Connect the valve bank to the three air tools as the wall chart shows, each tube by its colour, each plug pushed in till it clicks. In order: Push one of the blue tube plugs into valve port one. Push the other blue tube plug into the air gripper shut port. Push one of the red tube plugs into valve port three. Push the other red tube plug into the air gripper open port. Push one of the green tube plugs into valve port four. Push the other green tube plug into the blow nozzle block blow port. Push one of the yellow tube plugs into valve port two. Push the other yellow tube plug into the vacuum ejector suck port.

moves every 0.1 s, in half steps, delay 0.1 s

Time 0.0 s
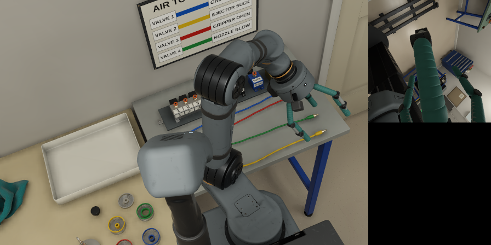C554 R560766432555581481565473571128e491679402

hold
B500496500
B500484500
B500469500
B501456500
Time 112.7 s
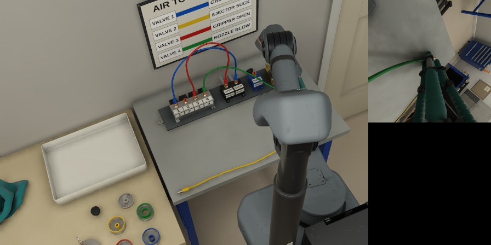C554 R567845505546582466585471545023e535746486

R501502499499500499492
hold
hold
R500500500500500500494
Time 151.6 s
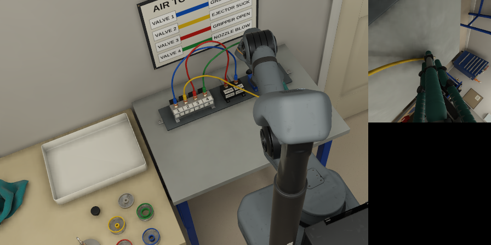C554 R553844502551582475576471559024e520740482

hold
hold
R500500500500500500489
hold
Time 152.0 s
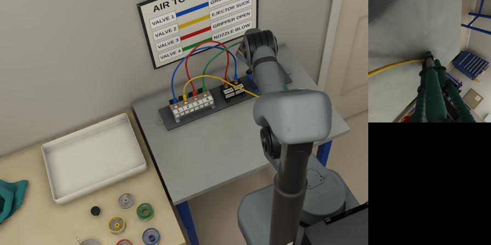C554 R553845502551582475576471559022e520740482

hold
hold
R500500500500500500494
hold
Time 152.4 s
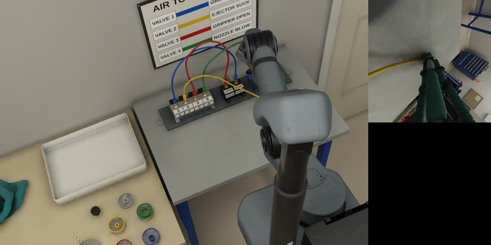C554 R553845502551582475576471559016e520740482

hold
hold
R496468504503500500490
R489436508508500503500
R483432511518502507500
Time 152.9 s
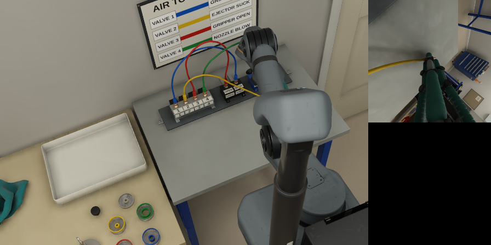C554 R552840503551583477576470558016e520738481

R483446511527504510500
R482458513532504513500
R480464514532506516500
R479466515531506517500
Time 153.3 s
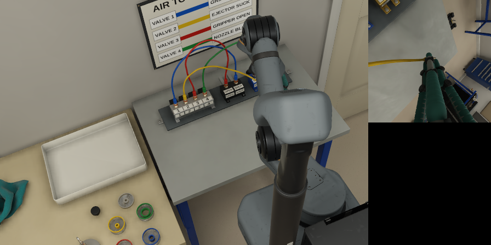C554 R548829505543590495580465549015e520719473

R479470515531506517500
R477474517531506520500
R477476520530504521500
R479478521528504523500
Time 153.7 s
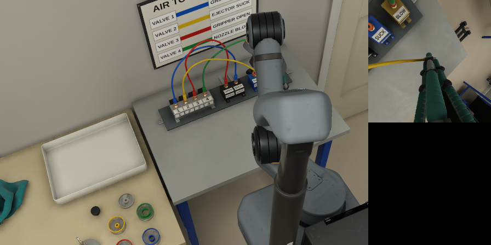C554 R543822510528594518587468536015e522705461

R479480521527506524500
R476484521527506527500
R479486521527506527500
R480488523525504528500
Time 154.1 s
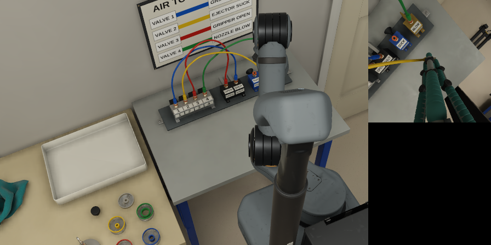C554 R539818514513593534593477527015e525701456

R479490524522504528500
R480494525521504530500
R481496524521504533500
R481498524520502534500
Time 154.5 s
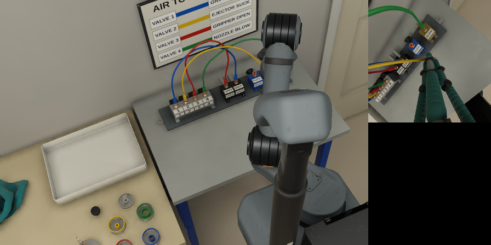C554 R534816519495586550598494521015e530700454

R484500524518502533500
R484504527517502534500
R484506527515500535500
R486508528515500535500
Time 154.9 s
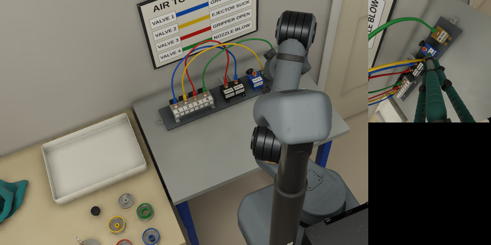C554 R530816524476575561597516519015e540704459

R487512530514500537500
R483516537513498533500
R479520544508498526500
R481522538504500513500
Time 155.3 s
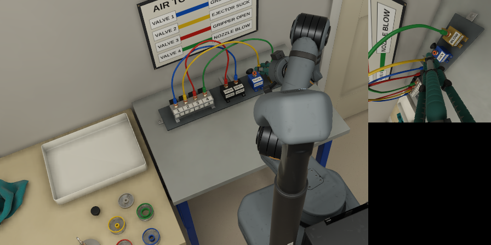C554 R527819532458561567590537522015e551715467

R484520530501500504500
R491510517
hold
hold
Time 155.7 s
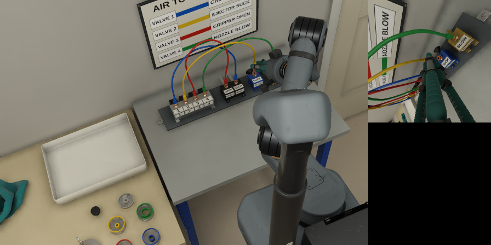C554 R524822537456558568588541523015e551722472

hold
R499502499
R497506497503500500500
R499508496504500501500
R499508496504500501500
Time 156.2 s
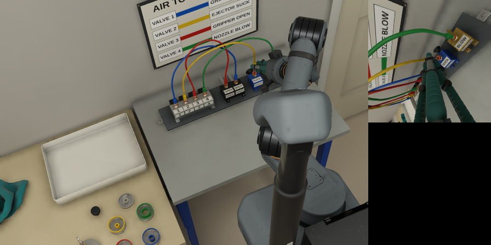C554 R524822537456558568588541523015e551723472

R500510497
R500512500
R500512500
R499512499
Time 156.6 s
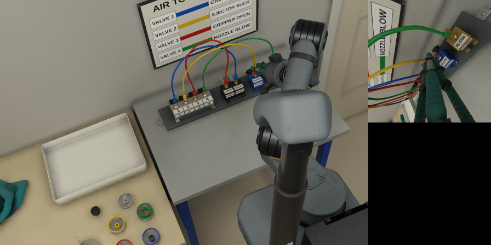C554 R524824536455556570588541524015e552725472

R500510500
R500510500
R499514499
R500516497
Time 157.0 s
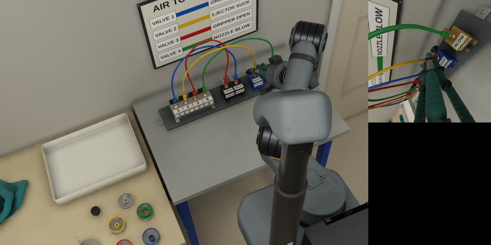C554 R524826536455556570588541524015e552728473

R500516497
R499518496
R499524496
R499528496
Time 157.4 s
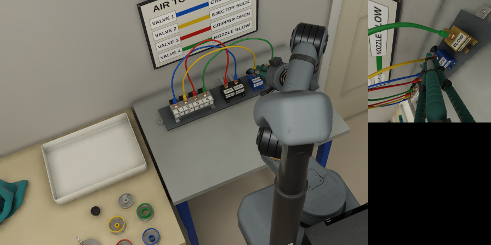C554 R524827536455554571588540525015e553730474

R499532496
R499500504499500499500
hold
hold
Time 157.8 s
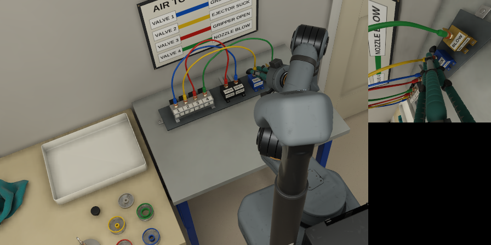C554 R524829536455554571588541525016e553731474

R501496499501500501500
hold
hold
R500498500500500500510
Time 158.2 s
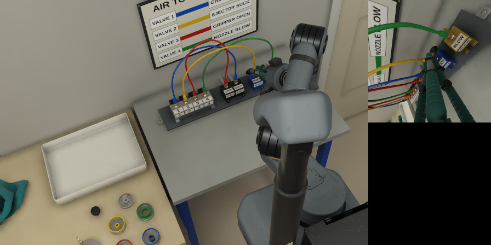C554 R524828537455554571588540525015e553730474

R500498500500500500504
hold
hold
R500500500497500500500
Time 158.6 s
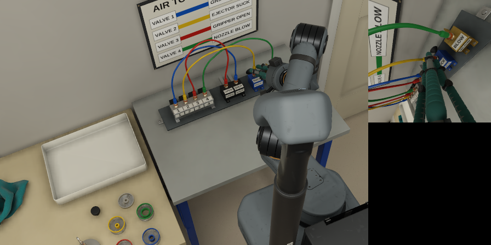C554 R524828537455554571588540526020e553730474

R500494500492500497500
R499488499487502493500
R497484500486502491500
R497486500486500491500
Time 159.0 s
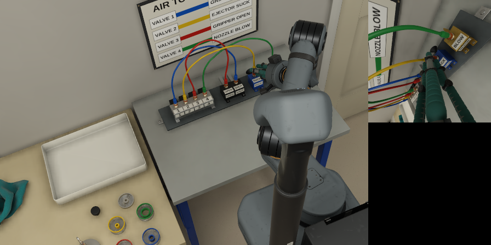C554 R524826537456559568589540523020e551726473

R501486501484502493500
R501488501489502494500
hold
hold
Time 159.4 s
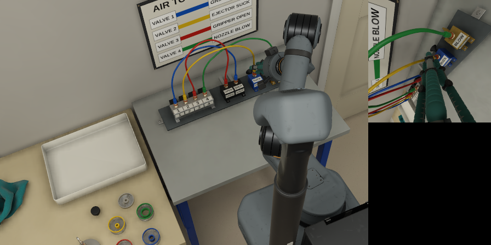C554 R523823537461568562591537518020e547718472

hold
hold
R500502506
R499502510500500500480
hold
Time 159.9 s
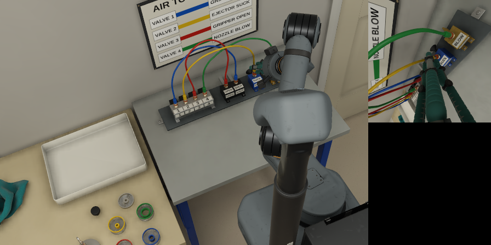C554 R523823537461568562591537518020e546718472

R499500501
hold
R499500501
hold
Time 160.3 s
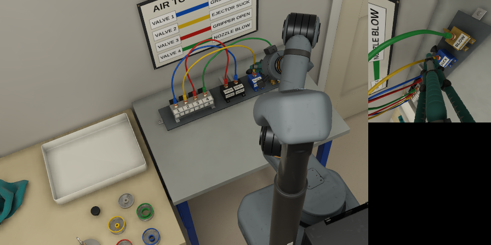C554 R523824538461568562591537518012e546718472

hold
R501500499
R501502496
R501504496
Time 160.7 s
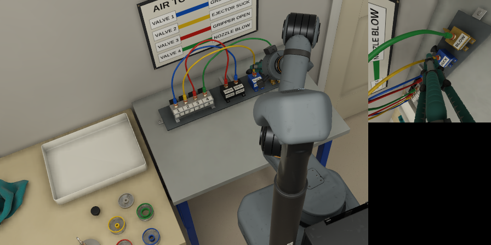C554 R523823538461568562591537518012e546718472

R501508496
R501512499
R501514499
R501514499
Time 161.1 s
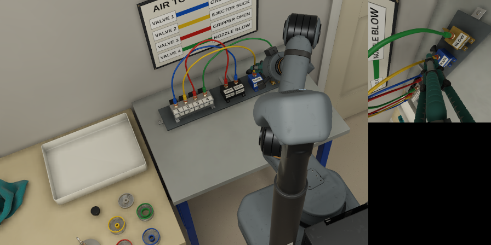C554 R523824537460567562591537518011e547719472

hold
hold
R499516499
R500520497
R500524497
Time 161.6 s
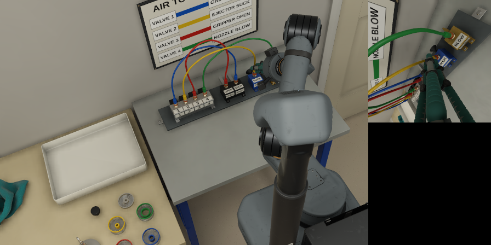C554 R523824537460567563591537519011e547719472

R500528497
R500532497
R499536496
R499534496
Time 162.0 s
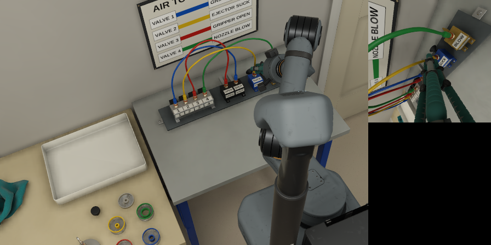C554 R524825537460566564591537519011e547721473

R500540494
R500504506500500500500
hold
hold
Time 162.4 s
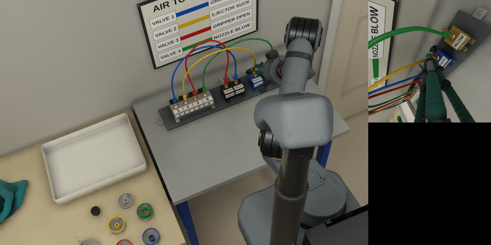C554 R524825537459564565591537520011e548722473

hold
hold
hold
hold
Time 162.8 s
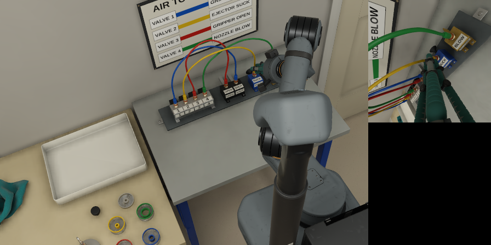C554 R523825538459565564591537520011e548722473

R500500500
hold
hold
hold
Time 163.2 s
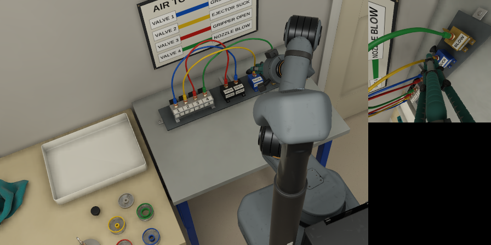C554 R523825537460565564591537520011e548721473

R500502503500500500517
hold
hold
hold
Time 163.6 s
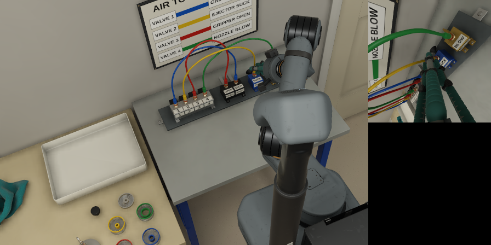C554 R524825538460565564591537520022e548721473

R500498497
R506490489
R514480477
R523462463
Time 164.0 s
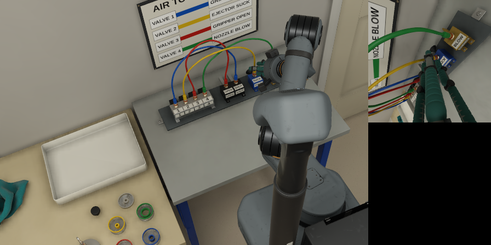C554 R525823535460565564591537520028e549719471

R530446454500500500540
R533436448496500499540
R534430446490500496540
R531424449484498493536
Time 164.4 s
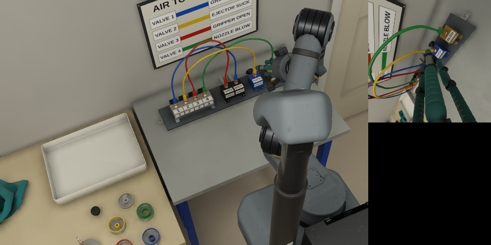C554 R531812526461567563592536519038e552709464

R527420453482498490500
R526420461480498489500
R523422469482498490500
R519434479487500493500
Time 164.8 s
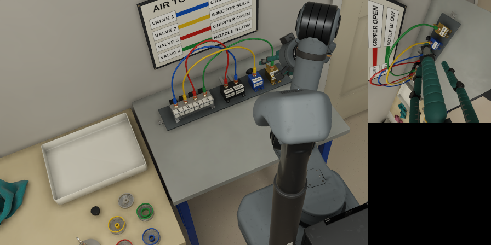C554 R537794516466577554594531515070e550690448

R513448487
R506468494499500499500
hold
hold
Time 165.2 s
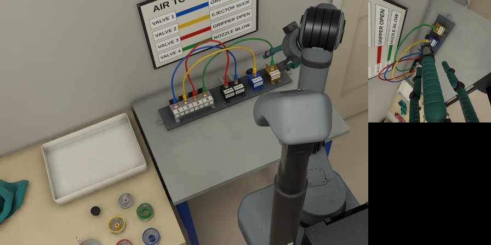C554 R539784513469580551595529514070e549683437

hold
hold
R500498500
hold
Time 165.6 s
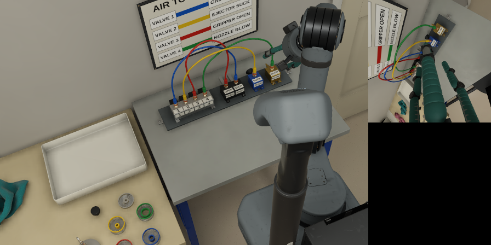C554 R539785513468580551595529514070e549683437

hold
hold
hold
hold
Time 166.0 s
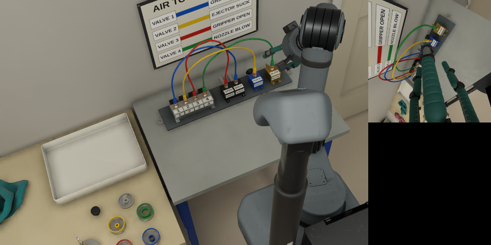C554 R539784513468580551595529514070e549683437

hold
hold
hold
